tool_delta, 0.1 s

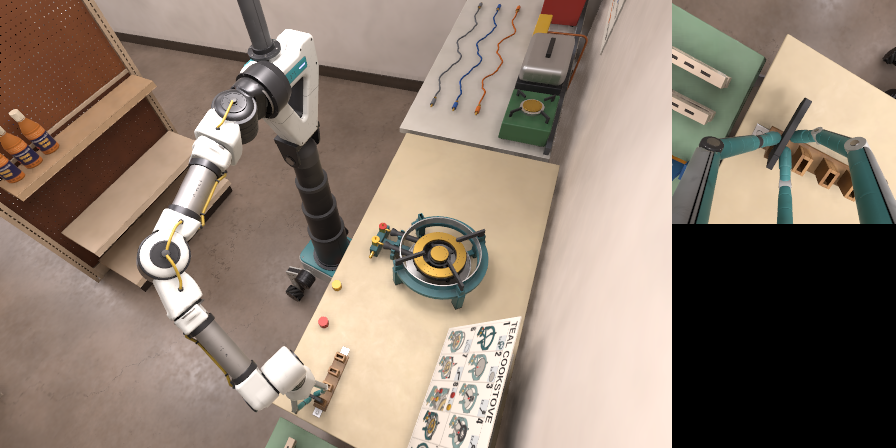R -238 1163 222, 1 100 0, 45 0 89, 12, tips 0 -11 200, 12 8 200, -10 7 201. Base. Camera 1222, -12 82 56, 99 14 0

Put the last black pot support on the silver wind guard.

R501500500501500499497t500499499i500499500m506495499 B500500500
